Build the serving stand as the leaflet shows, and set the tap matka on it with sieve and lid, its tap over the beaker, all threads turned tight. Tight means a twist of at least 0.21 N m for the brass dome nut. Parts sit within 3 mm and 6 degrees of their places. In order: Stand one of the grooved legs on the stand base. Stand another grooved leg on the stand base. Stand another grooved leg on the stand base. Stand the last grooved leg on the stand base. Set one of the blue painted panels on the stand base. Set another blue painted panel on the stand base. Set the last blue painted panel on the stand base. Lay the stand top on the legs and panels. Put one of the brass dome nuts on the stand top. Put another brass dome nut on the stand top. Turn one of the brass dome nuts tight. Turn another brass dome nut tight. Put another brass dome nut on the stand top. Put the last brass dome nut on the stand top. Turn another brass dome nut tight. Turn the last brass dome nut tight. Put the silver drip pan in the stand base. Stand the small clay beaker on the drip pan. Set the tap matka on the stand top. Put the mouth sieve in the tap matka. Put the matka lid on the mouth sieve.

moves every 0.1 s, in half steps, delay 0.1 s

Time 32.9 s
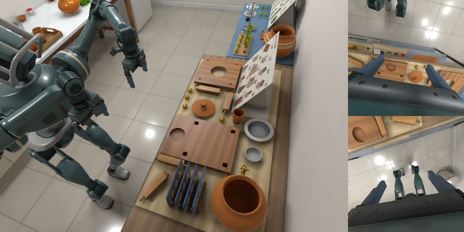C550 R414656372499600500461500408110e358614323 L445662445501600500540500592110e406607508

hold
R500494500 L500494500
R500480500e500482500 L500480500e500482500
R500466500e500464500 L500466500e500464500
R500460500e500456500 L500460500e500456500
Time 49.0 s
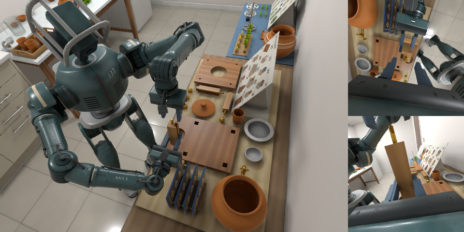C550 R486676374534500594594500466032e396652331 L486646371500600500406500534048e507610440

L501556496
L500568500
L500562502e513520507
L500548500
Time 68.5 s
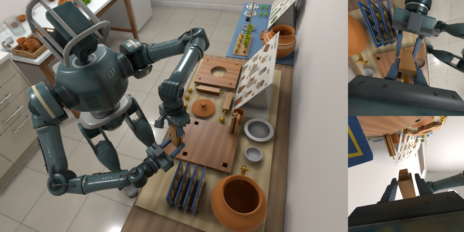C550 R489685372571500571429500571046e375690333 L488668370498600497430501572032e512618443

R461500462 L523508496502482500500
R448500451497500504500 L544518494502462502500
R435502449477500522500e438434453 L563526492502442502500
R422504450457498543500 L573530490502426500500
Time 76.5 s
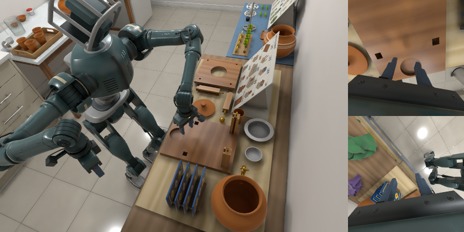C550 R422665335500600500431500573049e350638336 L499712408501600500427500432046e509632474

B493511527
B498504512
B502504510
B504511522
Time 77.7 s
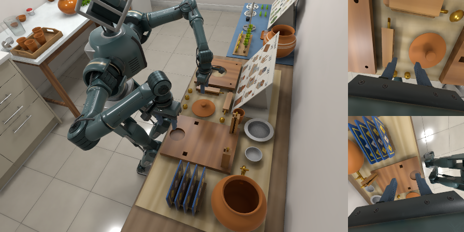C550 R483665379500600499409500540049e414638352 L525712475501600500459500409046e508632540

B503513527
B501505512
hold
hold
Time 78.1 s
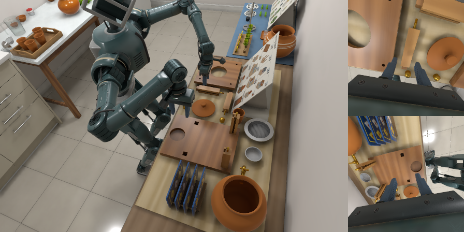C550 R492665389500600499406500534049e429638359 L528713488501600500465500406046e505632555

hold
hold
hold
hold
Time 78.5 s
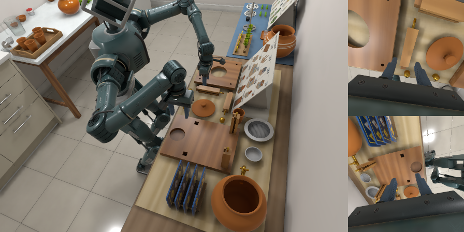C550 R491665388500600500406500534049e428638358 L528712487501600500465500406046e505632554

L500518500
L500540500
L500558498
L501562496
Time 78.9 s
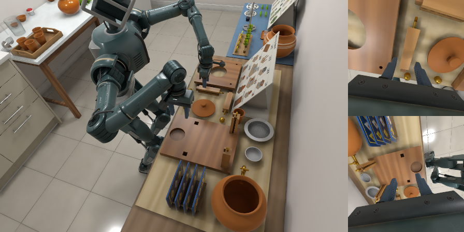C550 R491665388500600500406500534049e428638358 L528718487501600500465501406046e506634553

L500554498
L500540498
L500532500
L500526500
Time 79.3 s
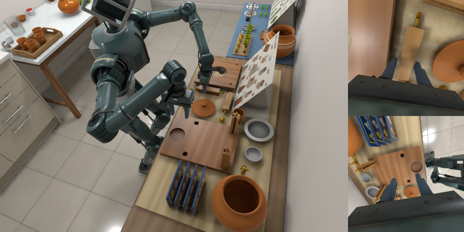C550 R492665388500600500406500534049e428638358 L528729486501600500465501406046e507641551

L500514500
L500504498500500500460
L500500500500500500460
L500498500500500500460
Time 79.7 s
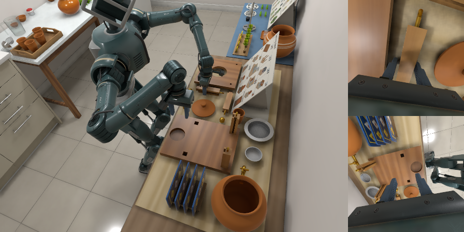C550 R491665388500600500406500534049e428638358 L528732486501600500465501406039e507643550

L500498500500500500465
hold
hold
R501500504 L500496500
R508496522 L502478500
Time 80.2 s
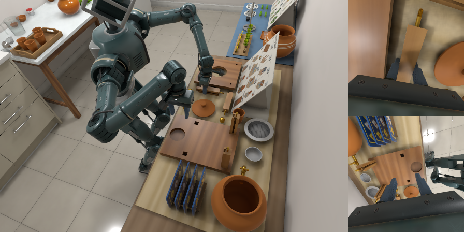C550 R492665388500600500406500534049e428638358 L528731486501600501465501406032e507643550

R517490546 L500454498498502500500
R530482577 L498432489487512504500
R538478599 L492422478476524508500
R541476612e582454538 L486428458462538509500
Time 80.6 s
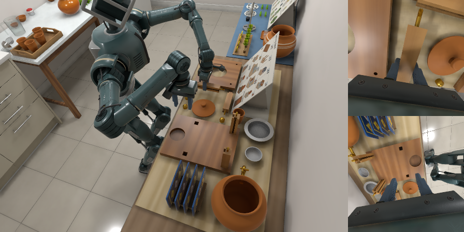C550 R496662400500600499406500534049e436635360 L528720485499600494459494409032e507639553

R543476614e586452549 L479442441452548507500
R542476610e581452557 L478454437446550504500
R537480601 L478460437445548499500
R529484579 L478464437444546495500
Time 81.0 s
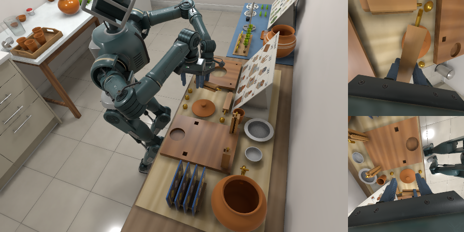C550 R505657424500600499406500534049e454624370 L523708472487592462432464436032e506642562

R520488553 L478466437443542491500
R509494526 L480466437440540486500
L479464439438538484500
R500500500 L479464441436534481500
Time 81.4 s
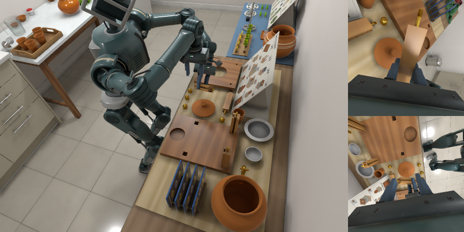C550 R509655434500600499406500534049e463620379 L518701459476570432415451480032e505656566

L479464441437530478500
L479462441436524473500
L479460439434520473500
L478460437434516471500
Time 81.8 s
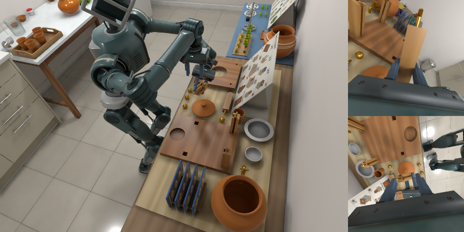C550 R509655434500600500406500534049e463620378 L514693446469537413408467519032e502674564

L478460437436510471500
L480464445448506476500
L485472460463502483500
L492484478480500490500
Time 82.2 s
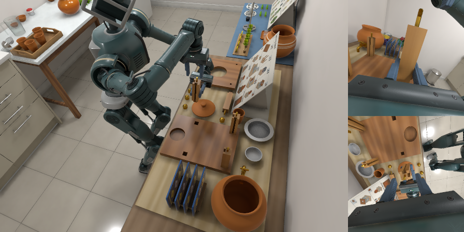C550 R509655434500600500406500534049e463620378 L509685433466505406406496534032e494692553

hold
hold
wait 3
L498500498
hold
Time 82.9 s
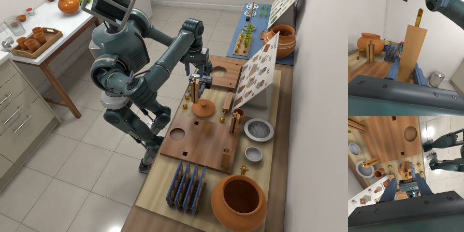C550 R509655434500600500406500534049e463620378 L508684432466500406406501534032e492695549

hold
hold
R500520500
R500542500500500502500
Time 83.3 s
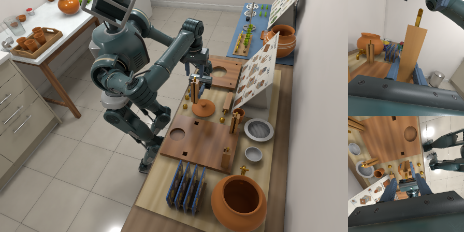C550 R509655434500600500406500534049e463620378 L508684431466501406406501534032e492695549

R500562500 L500500500
R500570502500498502500
R500562502
R500546502e499514494
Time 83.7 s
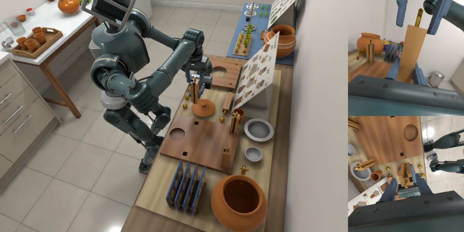C550 R509667434499600499406499534049e464625377 L508684431466501406406501534032e493695549

R500536502e499508496
R500528502
R500516500
R500504500500500500460
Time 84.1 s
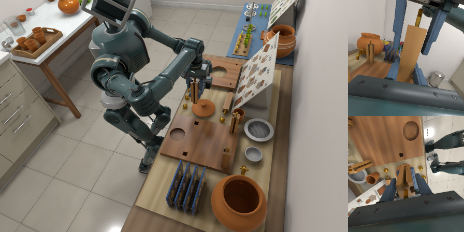C550 R509676435499600499406499533049e464628376 L508684431466501406406501534032e492695549

R500500500500500500460
R500498500500500500460
R500500500500500500462 L500500500
hold
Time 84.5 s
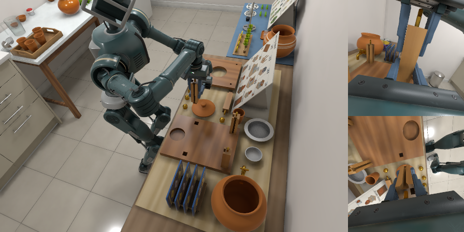C550 R509676435499600499406499533032e464628376 L508684431466501406406501534032e492695549

hold
L500500500500500500514
hold
hold
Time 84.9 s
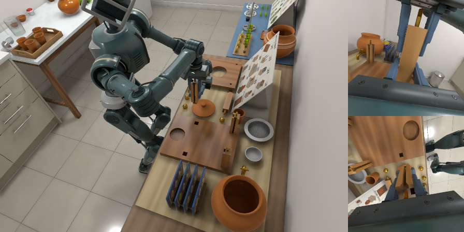C550 R509676435499600499406499533032e464628376 L508684431466501406406501534038e492695549

hold
R500498500 L502500502
L505500515
R498500498500504500500 L512500533
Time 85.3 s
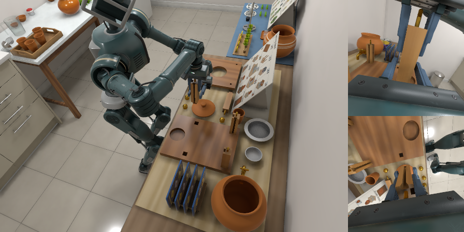C550 R509676435499600499406499533032e464628376 L508684432466501406406501534046e492695549

R494504480500524500500 L518500552
R489508461500546500500 L527506562505500497497
R486510448500564498500 L547530550529498485500
R484512446500572498500 L569554534554496472500
